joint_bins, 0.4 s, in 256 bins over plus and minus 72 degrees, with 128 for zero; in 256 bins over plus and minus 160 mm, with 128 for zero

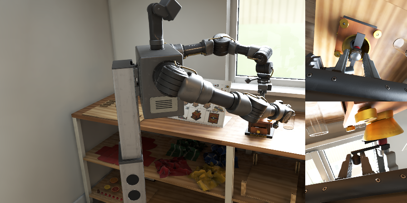R joints 64 -2 -84 34 -8 35 -121, 715 135 172, 28 95 -15, -96 29 2, 20. L joints 98 7 -117 54 -73 21 109, 657 171 185, 0 0 -100, 50 87 0, 35. Torso joints 832. Base. Camera -94 -1281 755, 8 94 -33, 99 -11 -6

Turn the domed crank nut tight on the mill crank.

128 128 128 128 128 128 128 0 128 129 129 129 128 127 160 81 128 128 128 128
